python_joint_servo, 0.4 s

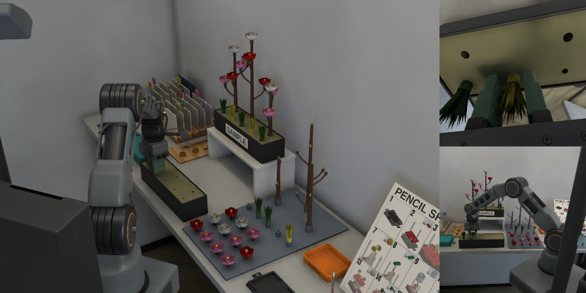R joints -19 43 83 1 53 53, 566 177 889, 1 1 -100, -57 -82 -2, 26. Torso joints 476. Camera -777 -683 1816, 79 37 -48, 41 -91 -3
arm.servo_j([-0.333, 0.749, 1.449, 0.009, 0.928, 0.929])
arm.gripper.move(0.026)
torso.move(0.476)

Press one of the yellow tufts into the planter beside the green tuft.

arm.servo_j([-0.333, 0.752, 1.448, 0.010, 0.927, 0.928])
arm.gripper.move(0.041)
torso.move(0.477)
